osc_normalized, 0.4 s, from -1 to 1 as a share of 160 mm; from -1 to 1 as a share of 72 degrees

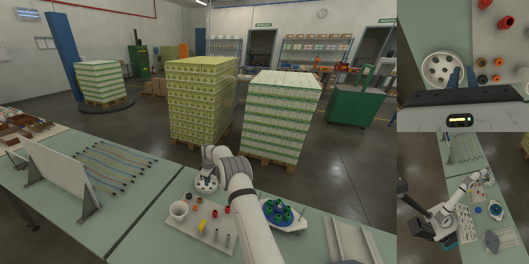R 740 224 105, -1 -1 -100, -96 29 1, 18. Base. Camera 14 165 838, 87 14 -48, 15 -99 0

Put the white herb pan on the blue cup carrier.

[0.065, 0.191, -0.254, 0.000, 0.000, 0.000, 0.67, 0.000, 0.000, 0.000]
